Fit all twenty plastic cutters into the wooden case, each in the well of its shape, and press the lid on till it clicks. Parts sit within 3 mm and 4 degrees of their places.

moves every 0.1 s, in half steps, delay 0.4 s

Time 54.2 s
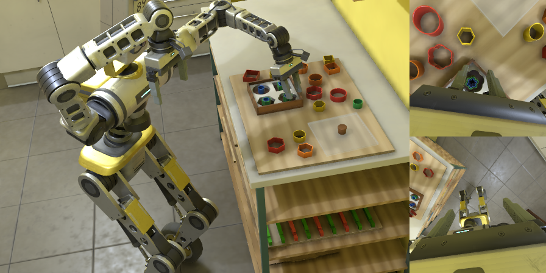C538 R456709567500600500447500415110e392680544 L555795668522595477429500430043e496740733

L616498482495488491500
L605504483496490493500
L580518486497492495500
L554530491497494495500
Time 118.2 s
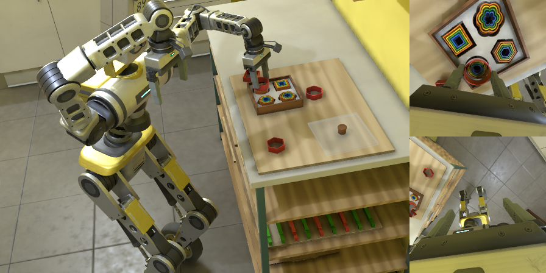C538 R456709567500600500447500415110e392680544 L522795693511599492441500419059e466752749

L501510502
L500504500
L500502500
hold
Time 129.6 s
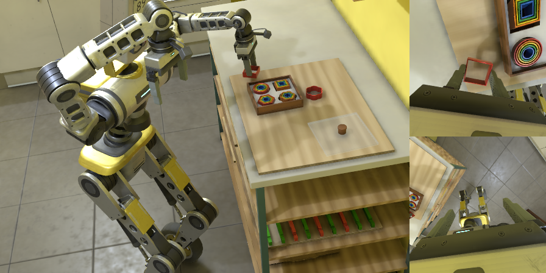C538 R456709567500600500447500415110e392680544 L515796721512599496467500406053e443757750

L575502426500460500500e607474486
L577500425500460500500e611472475
L569502432500462500500
L553508449499470498500
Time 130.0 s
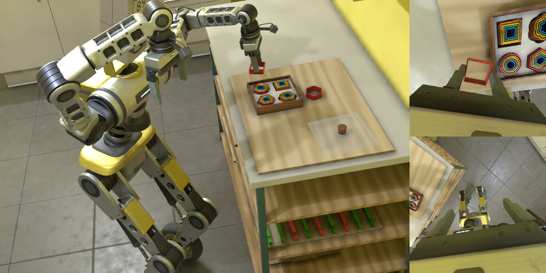C538 R456709567500600500447500415110e392680544 L524792713512599499484501401053e457753750

L535518467499480498500
L517514485499490498500
hold
L500500500
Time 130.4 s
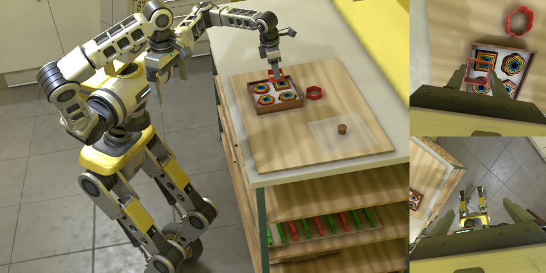C538 R456709567500600500447500415110e392680544 L539793698512599502512501401053e478747745

hold
hold
L501504502
L503510501
L501516502
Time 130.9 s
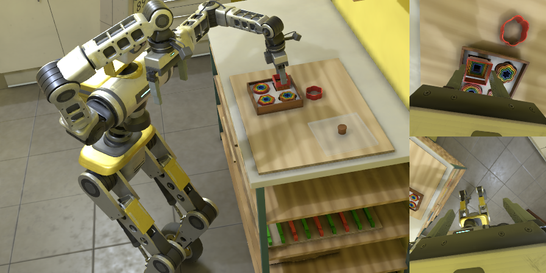C538 R456709567500600500447500415110e392680544 L541794697512599502515500401053e481746743

L501520502
L501522502
L500522500
L500516500
L500508500
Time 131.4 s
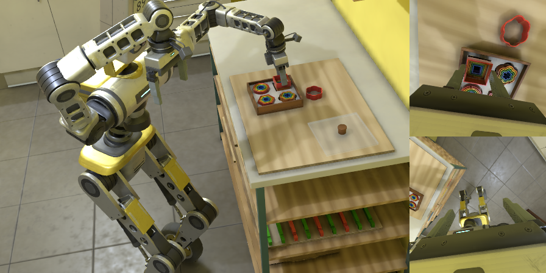C538 R456709567500600500447500415110e392680544 L541797697512599502515500401053e480746744

L500504500
hold
hold
hold
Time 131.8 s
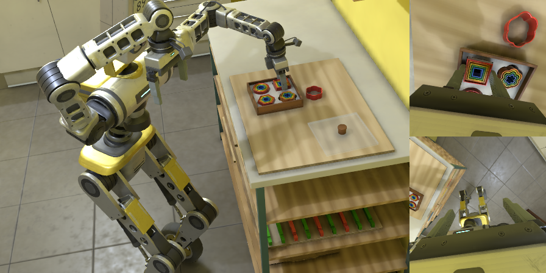C538 R456709567500600500447500415110e392680544 L541801697512599502515500401053e480746744

L500500500500500500503
hold
L500490500
L500470500
